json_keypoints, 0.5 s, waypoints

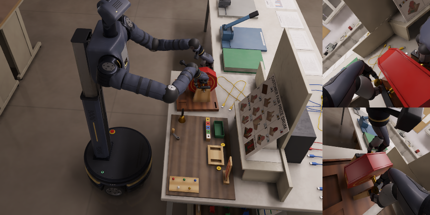R 567 100 177, -1 -1 -100, 72 69 -1, 9, tips 15 29 124, 15 63 126, 7 44 66, -10 41 59, -21 40 53. L 618 254 177, -1 1 -100, -100 -1 1, 10, tips 16 -29 124, 15 -63 125, 7 -44 67, -10 -40 59, -21 -39 54. Base. Camera 425 -1412 1535, -4 69 -73, 100 8 2
{"right": {"points": [568.2, 101.0, 296.9, 556.8, 90.1, 177.1, 578.0, 110.4, 176.8], "thumb": [15.0, 29.0, 124.1], "index": [15.2, 62.6, 125.5], "middle": [6.5, 44.0, 66.3], "ring": [-9.8, 40.5, 59.0], "little": [-21.2, 39.7, 53.4]}, "left": {"points": [618.7, 252.9, 296.8, 602.7, 254.1, 177.0, 632.4, 254.3, 176.7], "thumb": [16.1, -28.7, 124.3], "index": [15.2, -62.7, 125.4], "middle": [6.7, -44.1, 67.4], "ring": [-9.6, -40.3, 59.4], "little": [-21.0, -39.4, 54.4]}, "base": [0.0, 0.0, 0.000]}

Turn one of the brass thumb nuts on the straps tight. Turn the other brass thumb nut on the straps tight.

{"right": {"points": [568.7, 99.5, 297.0, 558.4, 100.9, 177.0, 578.2, 97.9, 176.9], "thumb": [16.0, 41.1, 121.2], "index": [16.7, 50.5, 122.3], "middle": [6.6, 45.1, 62.4], "ring": [-9.8, 42.4, 55.9], "little": [-21.4, 41.2, 51.7]}, "left": {"points": [618.2, 254.6, 296.9, 611.5, 263.1, 177.0, 623.9, 247.3, 176.8], "thumb": [15.2, -40.9, 121.2], "index": [17.2, -49.7, 121.3], "middle": [6.8, -44.1, 62.6], "ring": [-10.5, -41.4, 57.0], "little": [-21.1, -40.7, 51.1]}}
